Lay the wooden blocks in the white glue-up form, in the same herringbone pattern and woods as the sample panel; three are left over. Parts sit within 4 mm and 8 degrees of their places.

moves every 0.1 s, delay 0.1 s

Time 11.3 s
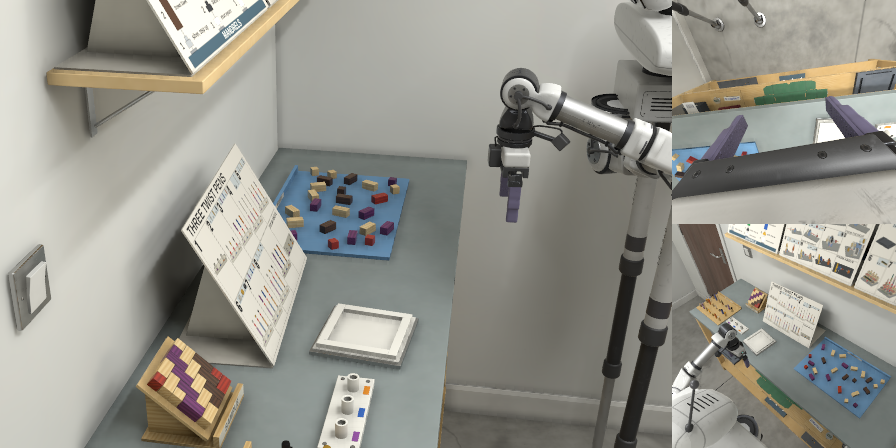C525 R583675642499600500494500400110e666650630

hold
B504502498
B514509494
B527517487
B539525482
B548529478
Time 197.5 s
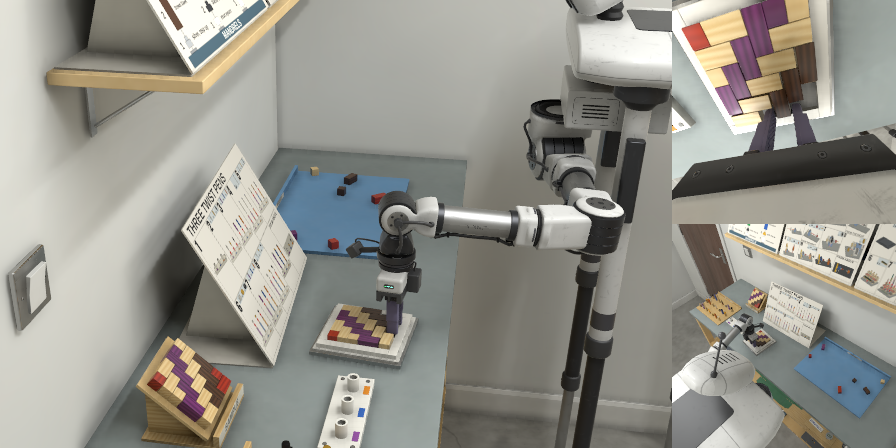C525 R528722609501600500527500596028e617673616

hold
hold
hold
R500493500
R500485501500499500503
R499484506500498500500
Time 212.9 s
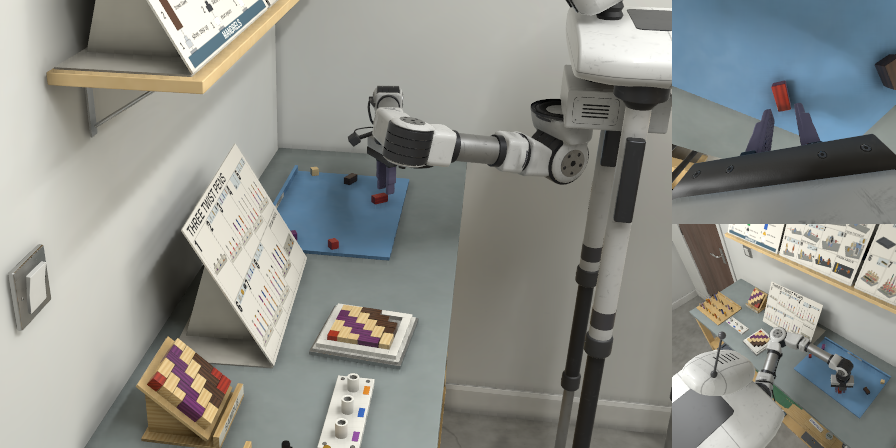C525 R531720766500600500451500587030e536656676

R501507500
R500503500
R500501500
hold
R500500500500500500470
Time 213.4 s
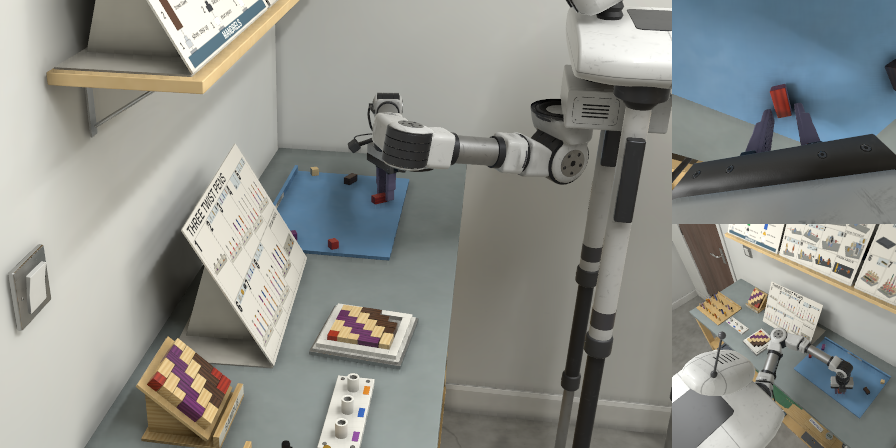C525 R531724766500600500451500587030e536657676

hold
hold
hold
hold
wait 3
R500488500
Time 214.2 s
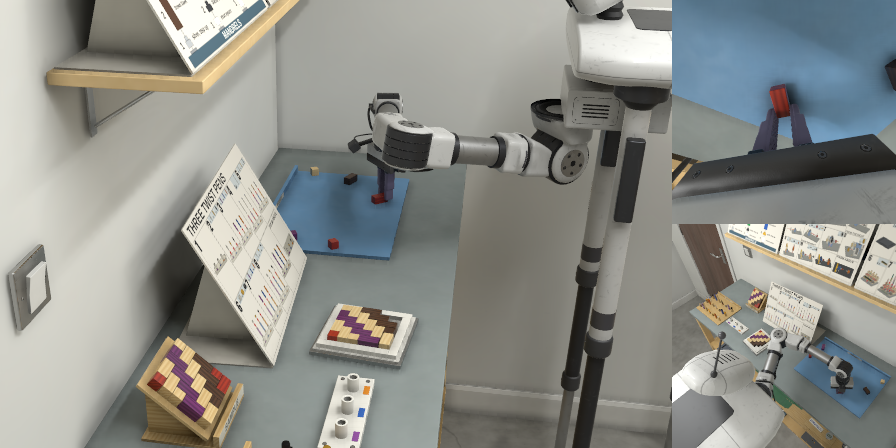C525 R531724766500600500451500587018e536657676

R500476499
R500473494500499500500
R500480486500498500500
R500490467500495500500
R500496450500492500500e524500451
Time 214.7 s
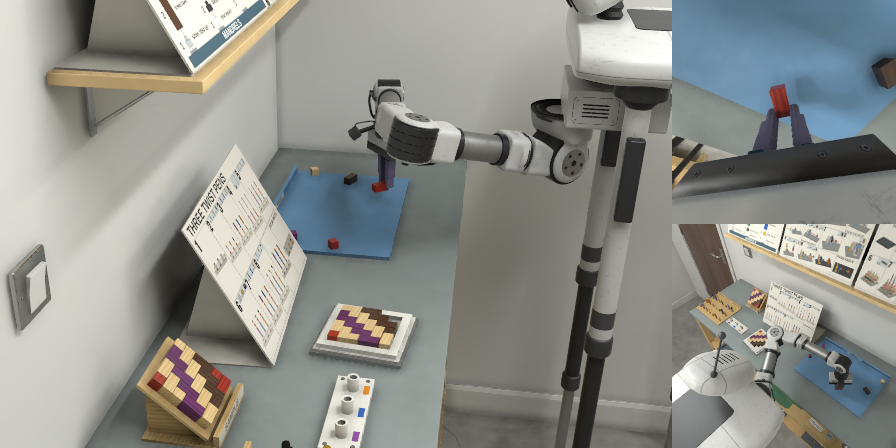C525 R531714762500600500449500586018e538653673

R500499438500490500500e532504443
R500500435500490500500
R500501434500490499500
R500500434500490499500
R500500433499489499500
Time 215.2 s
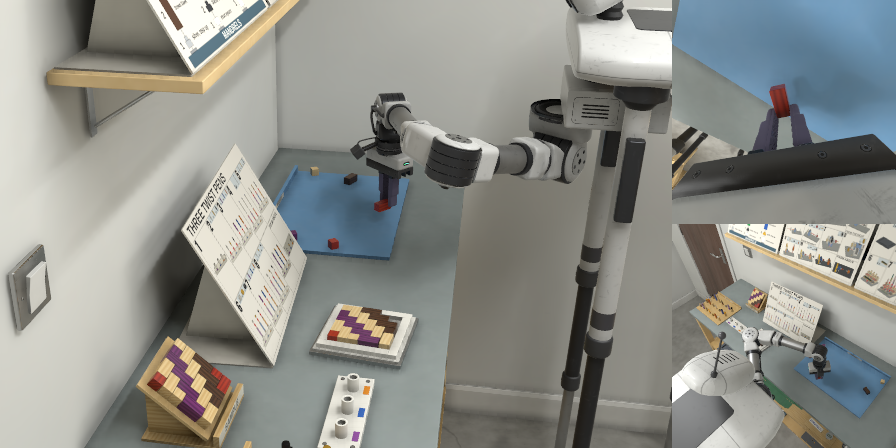C525 R531714730500600501435499576018e555653646

R500500433499489500500e554506458
R501500434499490500500e554509464
R500500434500490500500
R499500434500490500500
R499500433499489500500
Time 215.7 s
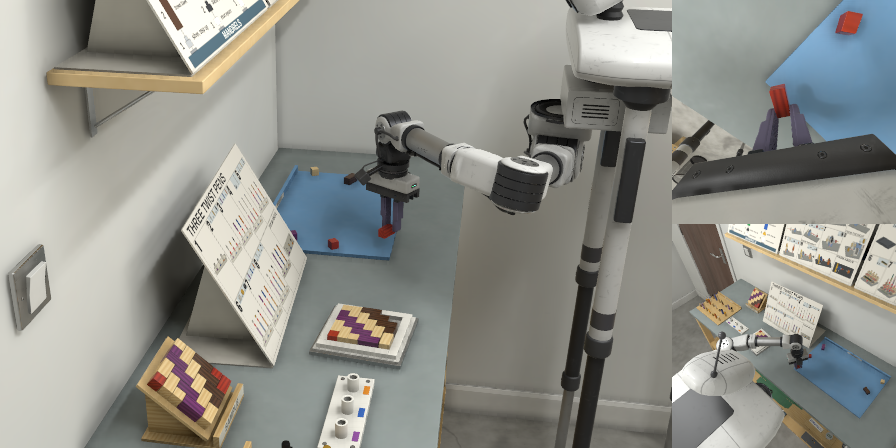C525 R531714696500600501422499563018e583657625

R500500433499489500500
R500500433500490500500
R500500434500490500500e540507492
R499500434499490500500e532507495
R499501433499489500500
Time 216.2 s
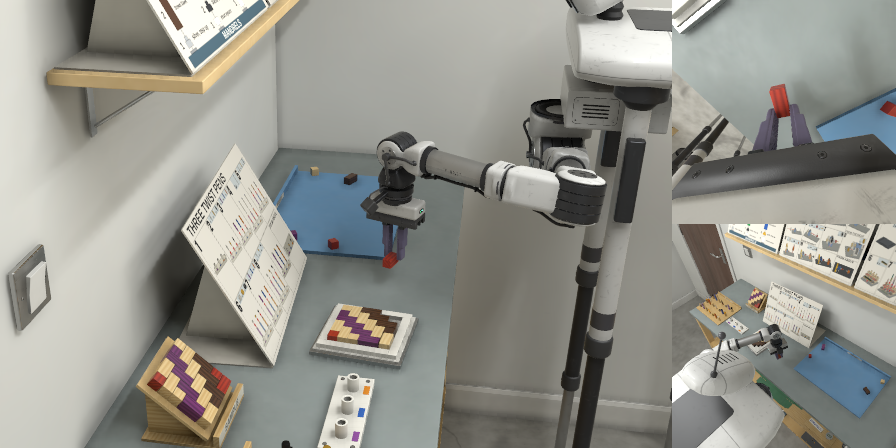C525 R531714665500600501413499549018e608660618

R499502433499489500500
R500503436500490500500
R500504440499491500500
R500504450499492500500
R499503462499494500500
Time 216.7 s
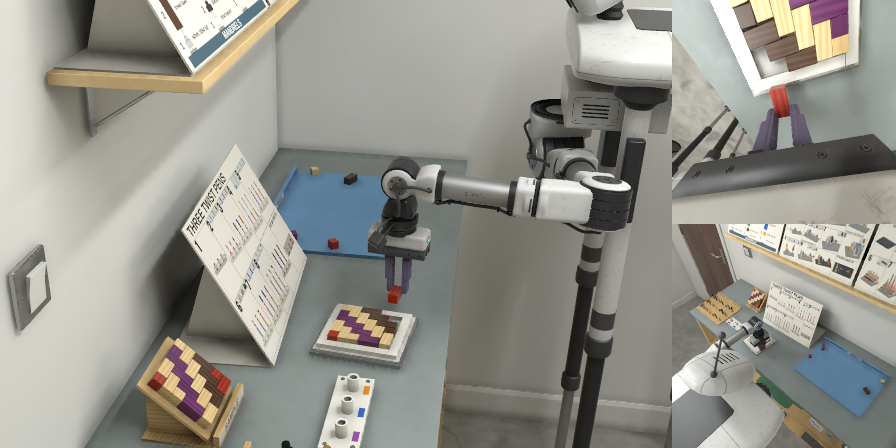C525 R531715632500600501405500533018e620662616

R499502477
R499501488499498500500
hold
hold
hold
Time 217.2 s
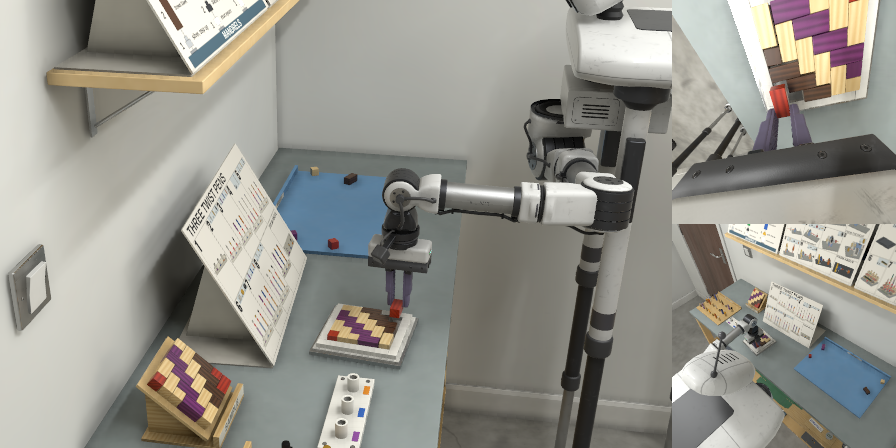C525 R530716620500600500404500526018e620662616

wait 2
R500501500
R500502500
R500505500
R500507500
R500507499
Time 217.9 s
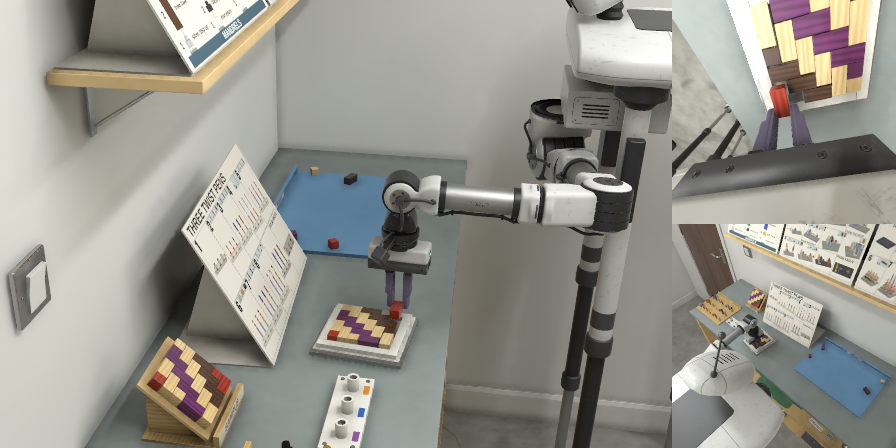C525 R530717620500600500404500526018e620663616

R499506498
R499504497
R499503497
R500504498
R500507499
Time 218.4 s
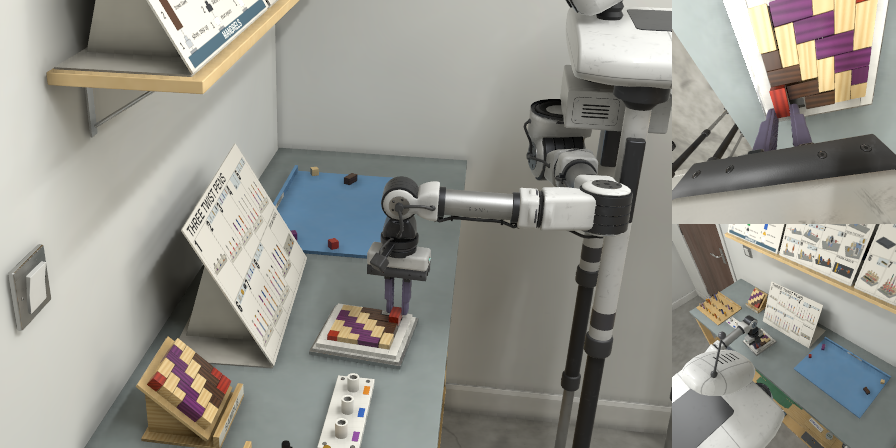C525 R530720619500600500404500526018e620664616

R501508499
R501506499
R501504499
R501502499500500500500
hold
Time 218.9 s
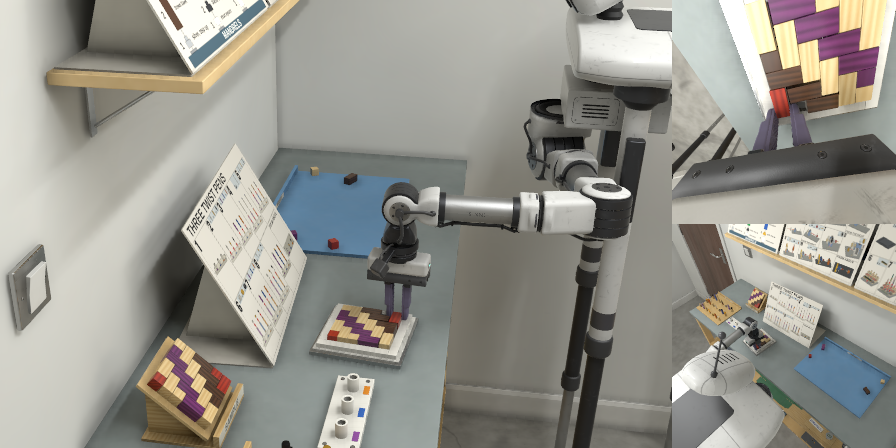C525 R530722619500600500404500527018e620665616

hold
R501500499500500500510
hold
hold
hold
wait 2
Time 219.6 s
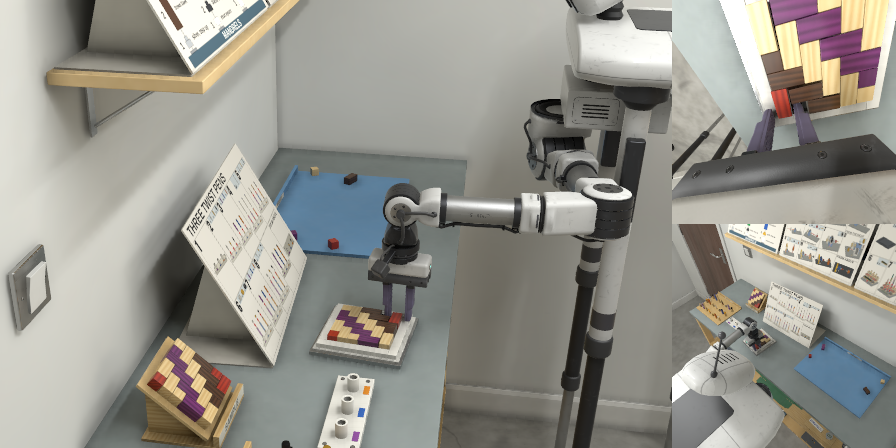C525 R530723619500600500404500527028e621666616

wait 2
R500492501
R500485501500501500503
R498484505500504500500
R496489511500509500500
R490494525500521500500
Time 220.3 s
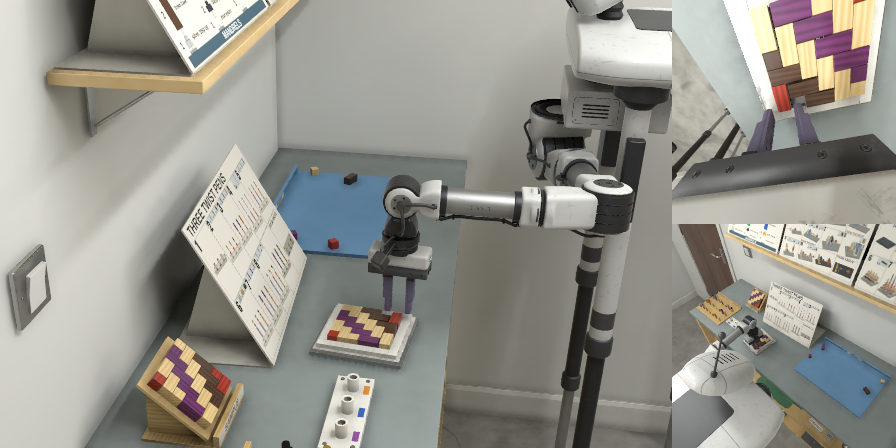C525 R530718620500600500404500529028e621663616

R485497538500533500500e481504500
R481499548501540499500
R480500550501542499500
R480501551501543500500
R480501552500544500500
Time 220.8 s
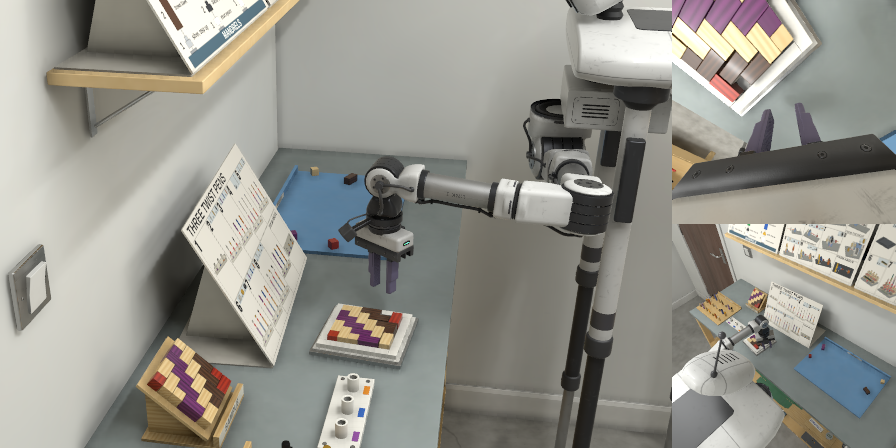C525 R523716639500600500434500575031e610664617

R480500552500544500500
R480500551501543500500
R480500551501543500500
R480500551501543500500
R480500551501544500500
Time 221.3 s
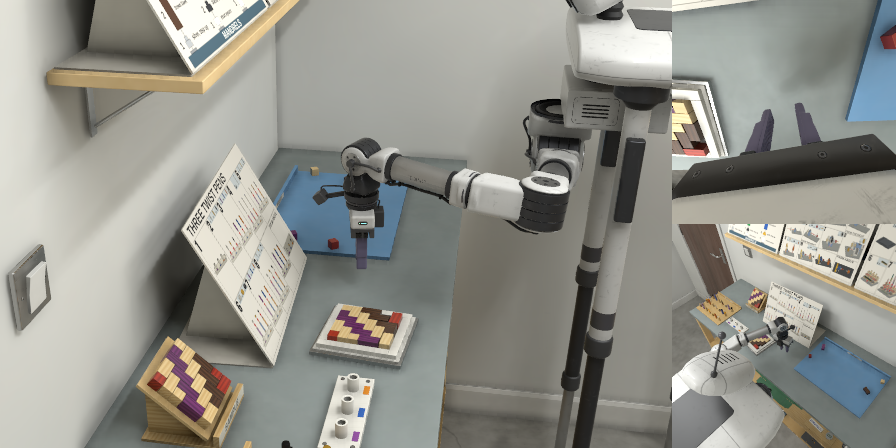C525 R513716665500600500505500600031e591664621

R480501551501543500500
R481502550501542500500
R482502547501539500500
R485502538500533501500
R489501529500525501500
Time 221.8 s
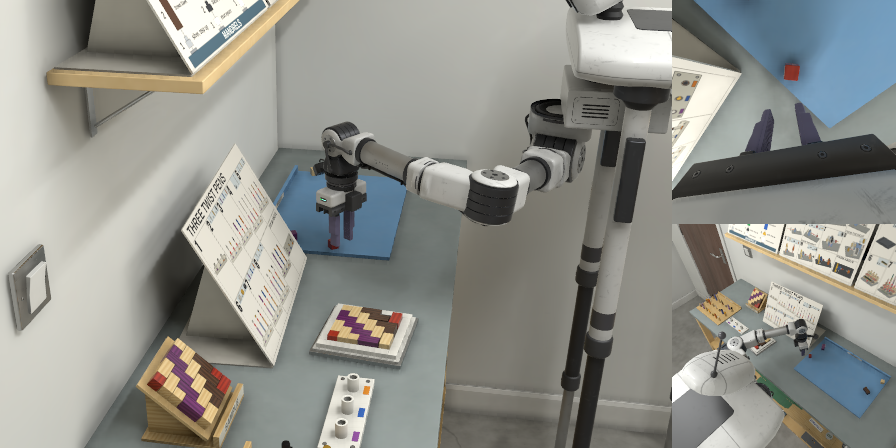C525 R504717688501600500567500574031e570665631

R493501517500515500500
R496500508501507500500
R499500503
R500500501
R500500500500500500500
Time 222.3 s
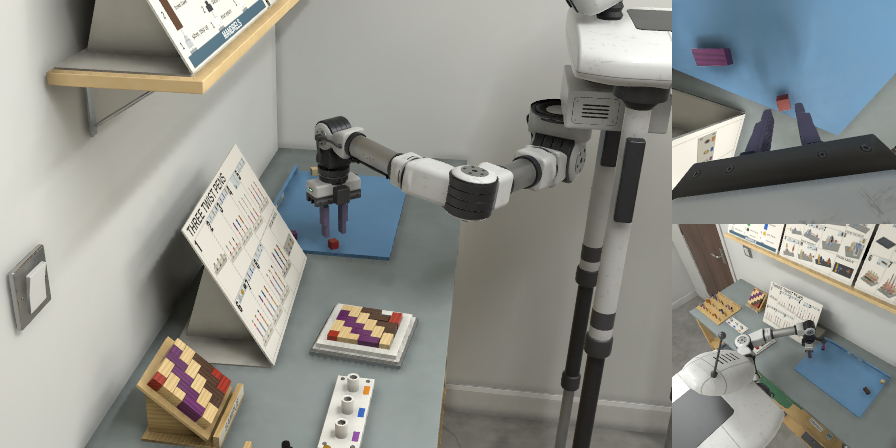C525 R499717699500600500587500549031e563666636

hold
hold
R500503500
R500507500
R500511500
R501511500
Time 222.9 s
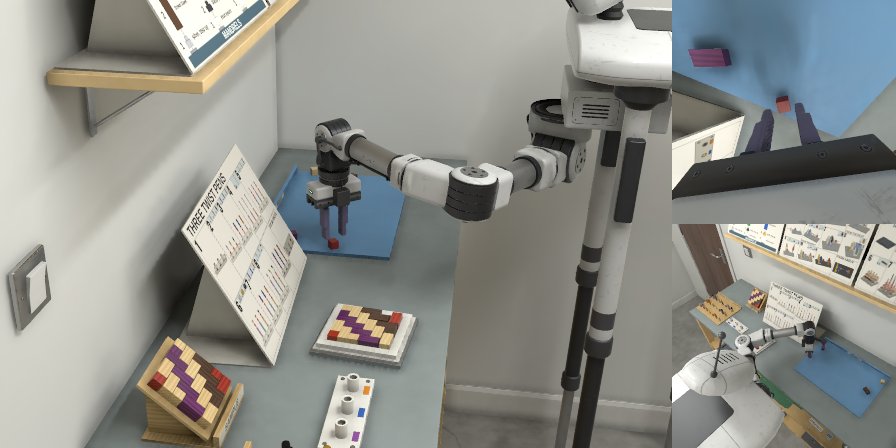C525 R499719699500600500587500549031e563666636

R501509500
R500505500e500505500
Re500504500
R500501500500500500469
R500500500
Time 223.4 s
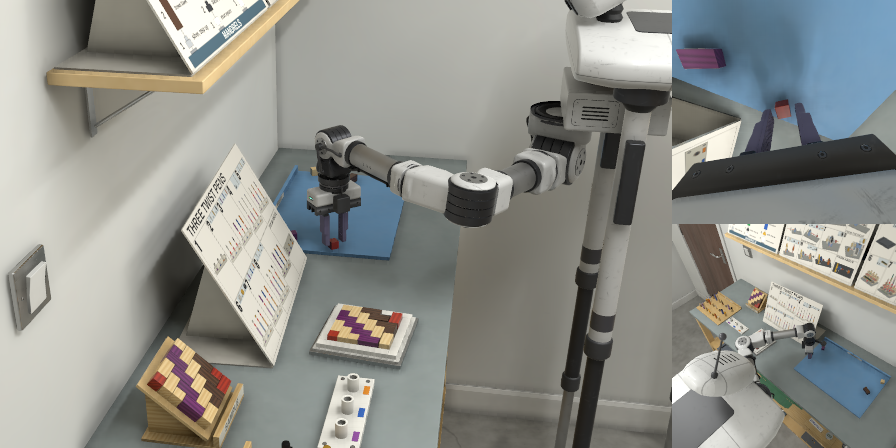C525 R499722699500600500587500549031e563669636

hold
hold
hold
hold
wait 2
R500487500
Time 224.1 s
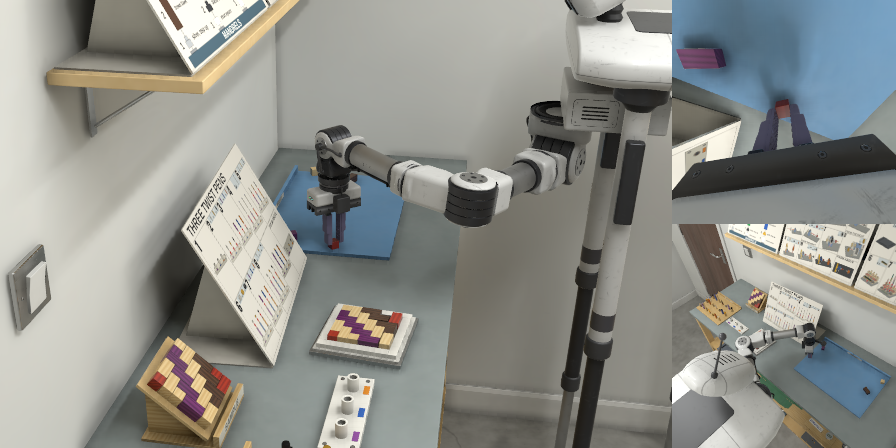C525 R499722699500600500587500549018e563669636

R500476499
R502473494500502500500
R505480485500504500500
R511489466500509500500
R517496448500514500500
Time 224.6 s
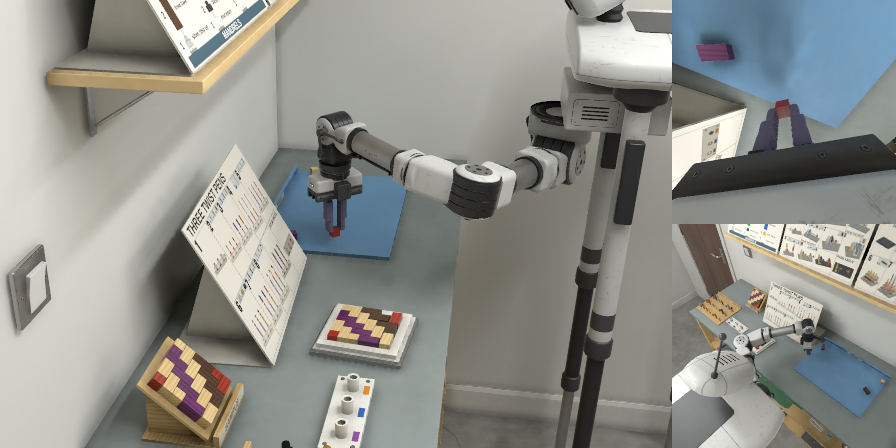C525 R500714698500600500588500547018e565664635

R521500436500518500500
R522500432500519499500
R522500431500520499500
R522500431500520499500
R522501431500520500500
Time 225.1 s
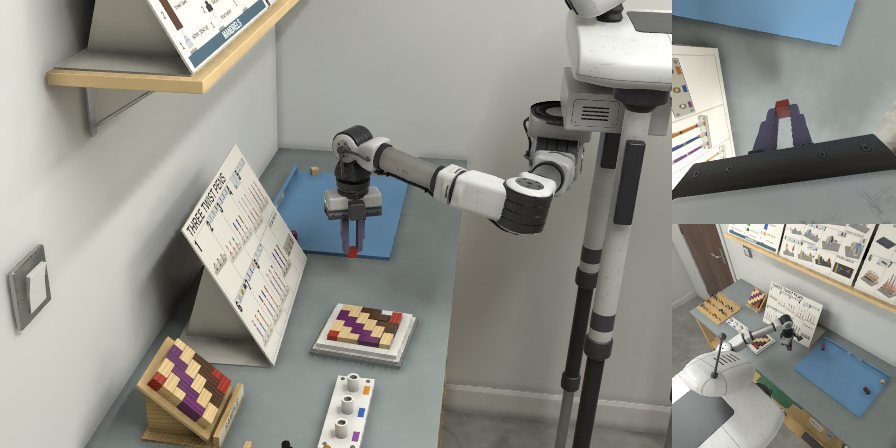C525 R510712666500600500598500518018e588667622

R522502431500519500500e545501489
R522503433500519500500e540493493
R521503437500518500500e533492496
R517504448500515500500e525500497
R513503461499511500500
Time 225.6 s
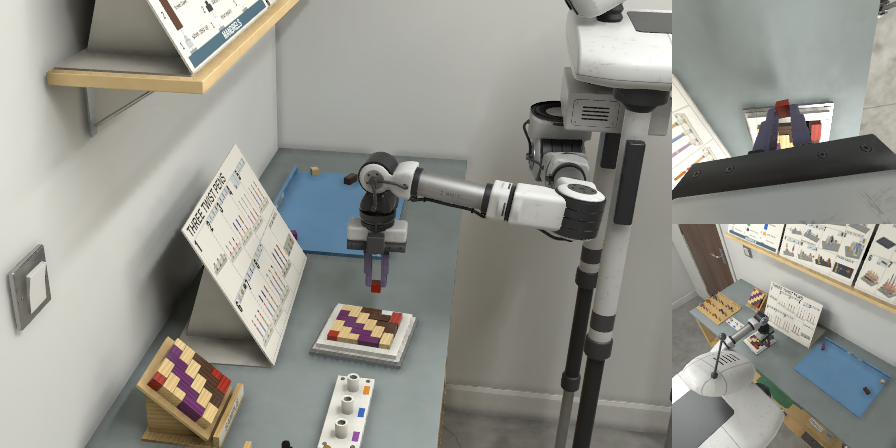C525 R521713631500600501599500484018e610666617

R507502476499507500500
R503502488
R501500496500501500500
hold
hold
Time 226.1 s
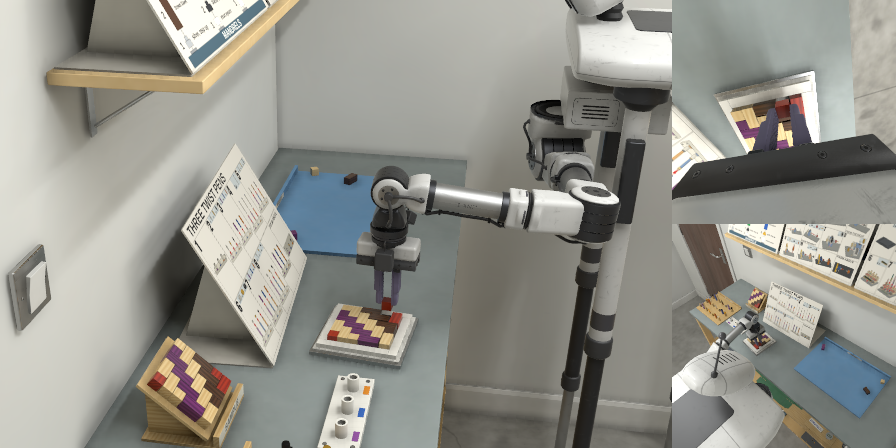C525 R525714619500600500596500473018e615667616

hold
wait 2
R499501499
R499503499
R499506499
R500508500
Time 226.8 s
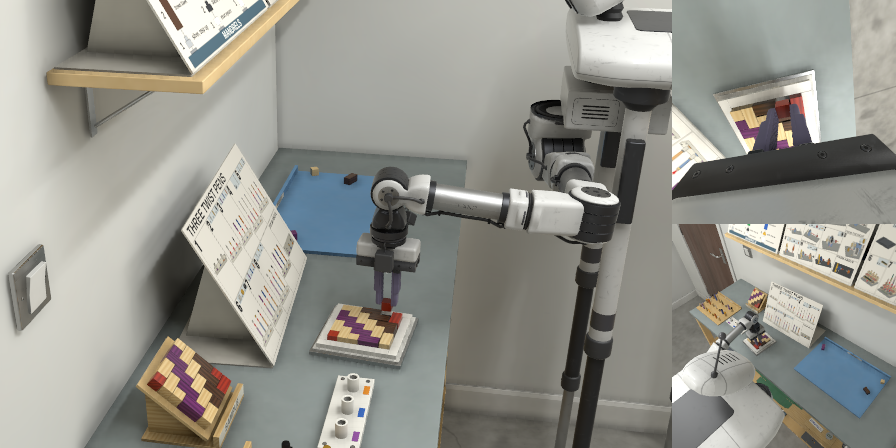C525 R525715619500600500596500473018e615667616

R500508499
R500506498
R499503497
R499502497
R499504499
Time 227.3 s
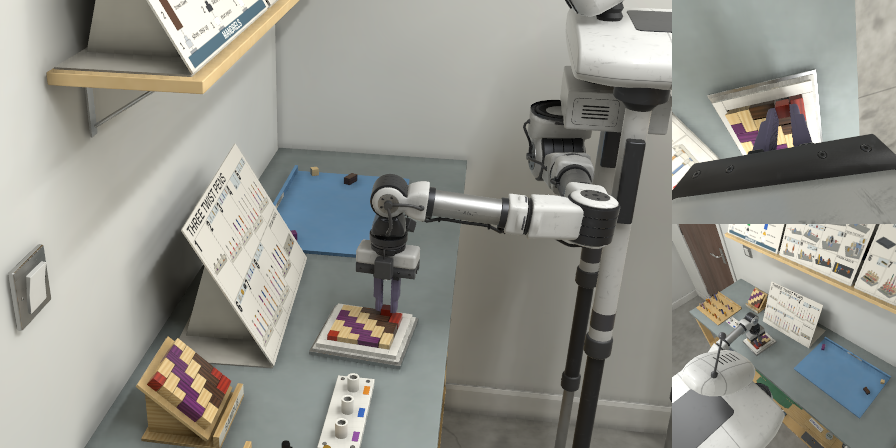C525 R525718618500600500596500473018e615669616

R500507500
R500506501
R500504501
hold
hold
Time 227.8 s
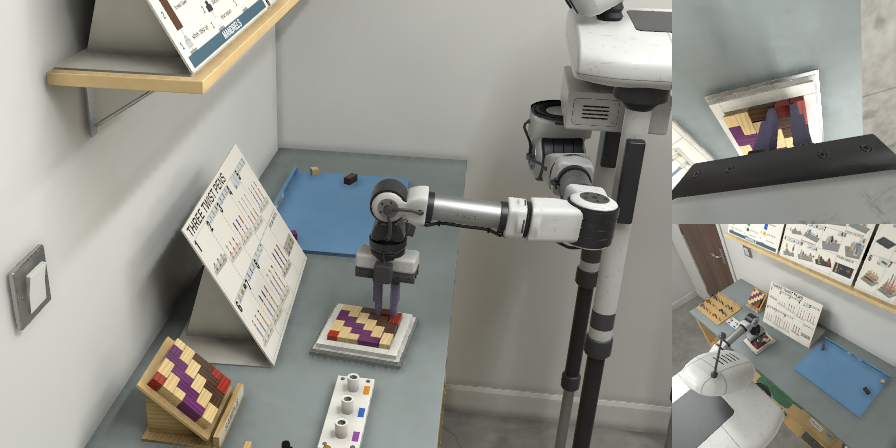C525 R524720618500600500596500473018e615670616

hold
R501501500500501500510
R501501500500501500507
hold
hold
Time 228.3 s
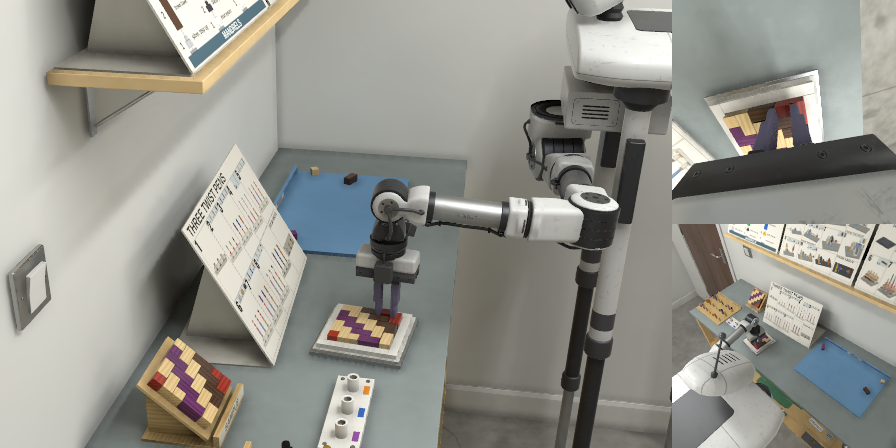C525 R525720618499600500596501472018e615670616

hold
hold
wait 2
R500485500
R501468499500500499540
R506455498500500500540
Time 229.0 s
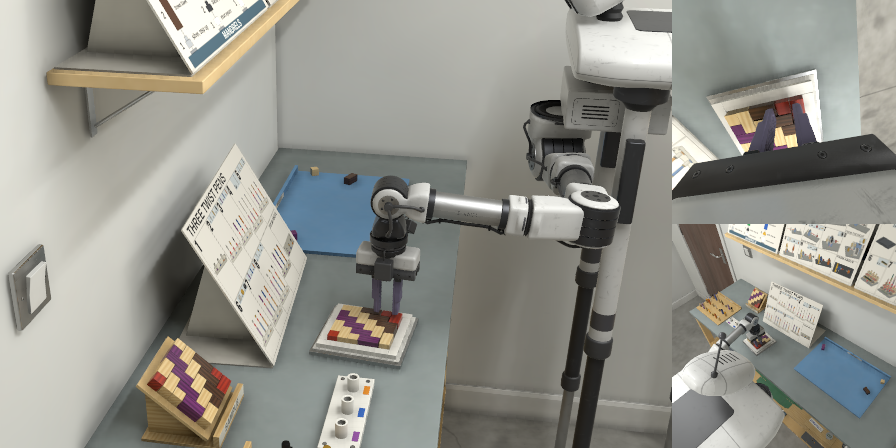C525 R525717618500600500596500472025e615669616

R514454497500500500540e511471503
R524456496500499500540e522465505
R529460496500499499540e526469506
R524473496500500500540e522481505
R513486497500500500540e511494502
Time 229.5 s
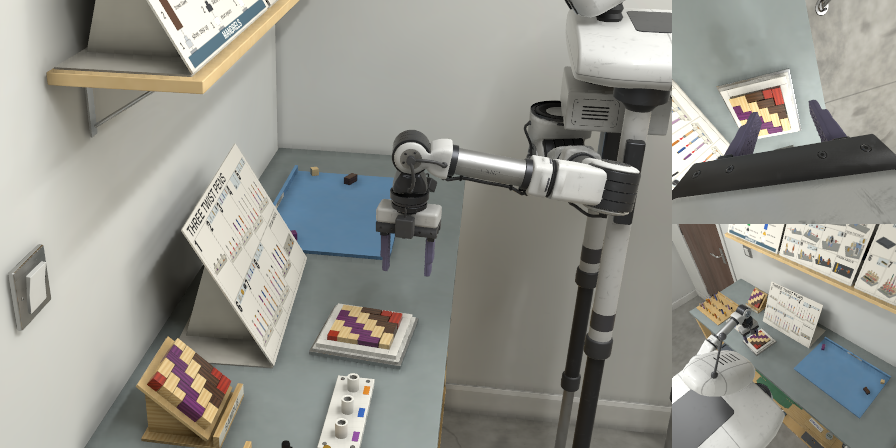C525 R535695617500600500596500473075e622655618

R505496499500500500528e505498501
hold
hold
hold
hold
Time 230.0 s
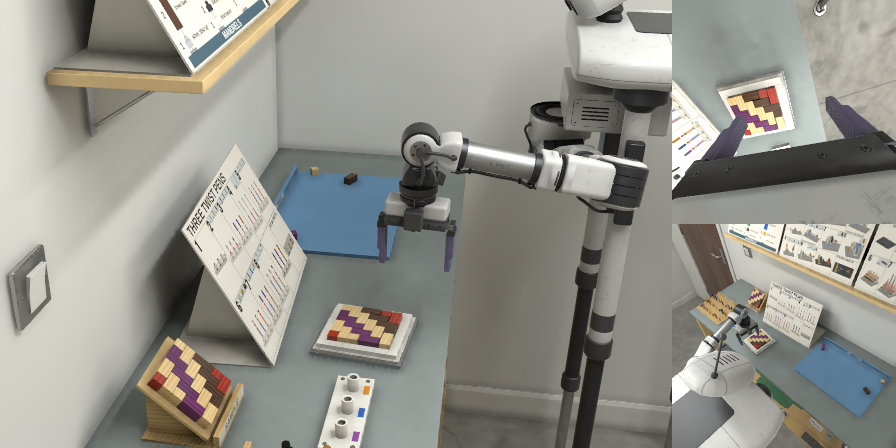C525 R537693616500600499596500473110e626653619

hold
hold
hold
hold
hold
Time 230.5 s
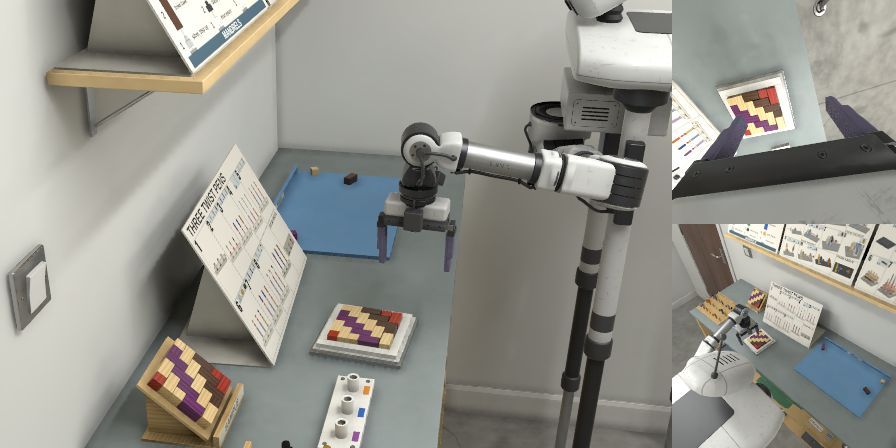C525 R537693616500600500596500473110e626653619

done
